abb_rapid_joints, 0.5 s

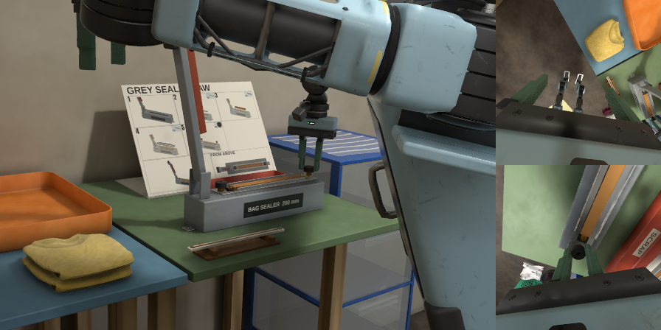R joints 51 118 -74 116 100 -46 -83, 210 -591 105, 2 1 -100, 99 -16 2, 25. L joints 119 9 -71 76 -85 112 -110, 496 21 379, 0 0 -100, 0 -100 0, 110. Torso joints 465. Base. Camera 177 868 441, 12 -97 -23, -99 -13 4
T_ROB_R: MoveAbsJ [51.0,118.2,-73.5,116.2,99.8,-45.6,-83.2], vmax, fine, tool0;
T_ROB_R: g_MoveTo 24.9;
T_ROB_L: MoveAbsJ [118.8,9.0,-71.2,76.1,-85.0,112.0,-110.3], vmax, fine, tool0;
T_ROB_L: g_MoveTo 110.0;
Set_torso [464.9];
Set_base [0.0,0.0,0.0];

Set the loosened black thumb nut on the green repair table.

T_ROB_R: MoveAbsJ [54.1,118.0,-75.2,116.2,97.9,-47.6,-149.4], vmax, fine, tool0;
T_ROB_R: g_MoveTo 18.9;
T_ROB_L: MoveAbsJ [118.9,8.9,-71.2,76.0,-85.0,112.0,-110.3], vmax, fine, tool0;
